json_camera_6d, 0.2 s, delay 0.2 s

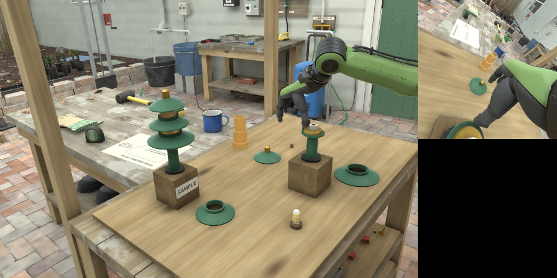R 230 -45 978, 7 91 40, -51 -32 80, 57, tips 14 -2 124, 15 97 126, 6 43 74, -10 40 66. Base. Camera 546, -7 -91 -40
{"arm": {"position": [0.230, -0.045, 0.978], "rotation": [-0.859, 0.260, -0.441, -0.507, -0.318, 0.801], "gripper": 0.057, "thumb": [0.014, -0.002, 0.124], "index": [0.015, 0.097, 0.126], "middle": [0.006, 0.043, 0.074], "ring": [-0.010, 0.040, 0.066]}, "base": [0.000, 0.000, 0.000]}

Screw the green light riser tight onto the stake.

{"arm": {"position": [0.243, -0.045, 0.976], "rotation": [-0.874, 0.255, -0.415, -0.481, -0.323, 0.815], "gripper": 0.068, "thumb": [0.014, -0.013, 0.121], "index": [0.015, 0.097, 0.126], "middle": [0.006, 0.043, 0.074], "ring": [-0.010, 0.040, 0.066]}, "base": [0.000, 0.000, 0.000]}
